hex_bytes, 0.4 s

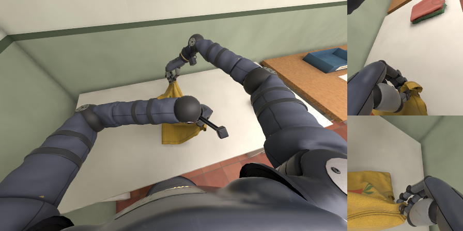R -3 439 548, 1 100 0, -100 1 2, 0, tips 17 49 121, 26 58 126, 4 54 124, -13 51 121, -28 53 109. L 116 436 251, 0 100 -1, -67 -1 -75, 0, tips 16 -47 121, 20 -62 126, 4 -58 124, -13 -55 121, -28 -57 110. Base. Head -13 55. Camera 598, 0 82 57, 100 0 0

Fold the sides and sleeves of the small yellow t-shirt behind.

7DF78074E80080082AFFF7F07818597FF83B81E80681C8118008008008008008008197F27697FF80281DFFF7ED86D84D8087C08297FC7ED8108008008007FF80C800800800800800800
